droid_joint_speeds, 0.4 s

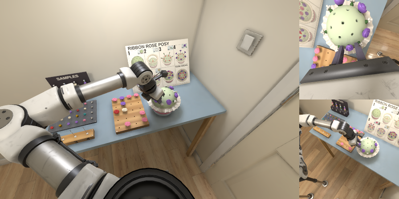R joints -68 97 85 126 88 66 -17, 690 -39 914, 30 -29 -91, -69 -72 0, 34. Torso joints 584. Base. Camera 250 -1 1376, 69 -1 -72, -1 -100 0

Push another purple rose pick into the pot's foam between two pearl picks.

[-0.05, 0.02, -0.05, 0.02, -0.07, 0.03, 0.04, 0.70, 0.000, 0.000, 0.000, 0.000]
